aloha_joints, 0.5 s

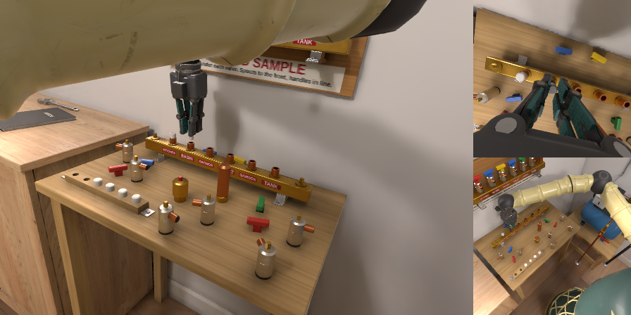R joints 100 7 77 87 95 76 -117, 745 216 882, 12 3 -99, 28 -96 0, 15. Torso joints 561. Camera 283 -379 1131, 68 61 -40, 70 -71 9
[1.749, 0.115, 1.352, 1.512, 1.651, 1.333, -2.041, 0.13, 0.561]

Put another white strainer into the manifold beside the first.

[1.736, 0.112, 1.341, 1.512, 1.638, 1.320, -2.036, 0.08, 0.561]
